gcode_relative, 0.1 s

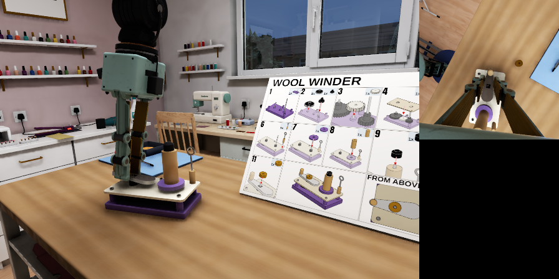R 619 160 82, -15 10 -98, 97 20 -13, 30. Base. Camera 208 -296 270, 84 49 -22, 50 -87 -4

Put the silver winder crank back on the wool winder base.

G91 G1 X-1.7 Y0.1 Z0.2 A0.0 B0.0 C0.0 S0.0
